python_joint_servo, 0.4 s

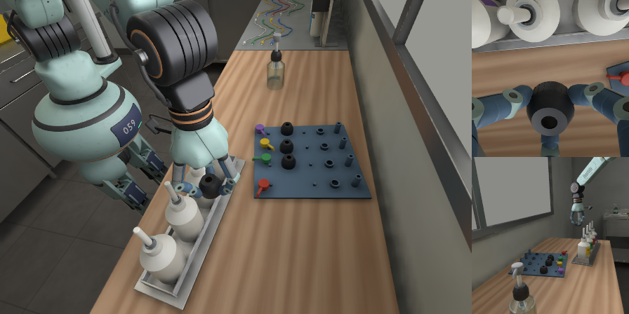R joints 28 38 86 -1 51 -75, 502 -276 210, 0 -5 -100, 67 74 -4, 37, tips 0 -26 146, 23 13 147, -23 13 147. Torso joints 319. Base. Camera 642 -504 556, -23 64 -73, 97 23 -10
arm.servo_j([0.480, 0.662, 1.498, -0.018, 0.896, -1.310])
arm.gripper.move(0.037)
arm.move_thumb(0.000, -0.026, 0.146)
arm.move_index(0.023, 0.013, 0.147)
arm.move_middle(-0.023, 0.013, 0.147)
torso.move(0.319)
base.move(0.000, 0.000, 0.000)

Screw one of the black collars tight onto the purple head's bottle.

arm.servo_j([0.639, 0.592, 1.540, -0.001, 0.915, -1.789])
arm.gripper.move(0.022)
arm.move_thumb(0.000, -0.018, 0.143)
arm.move_index(0.011, 0.006, 0.142)
arm.move_middle(-0.011, 0.006, 0.142)
